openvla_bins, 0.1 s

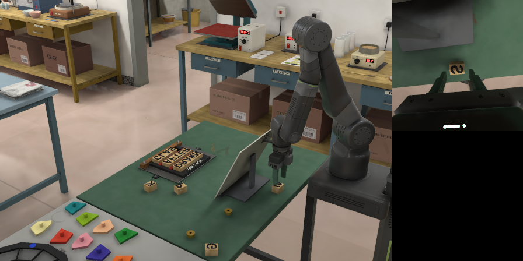R 327 187 1818, 3 90 44, 62 -36 70, 54. Base. Camera 1024, -2 -90 -43

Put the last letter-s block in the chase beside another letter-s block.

128 129 128 128 128 128 125 128 128 128
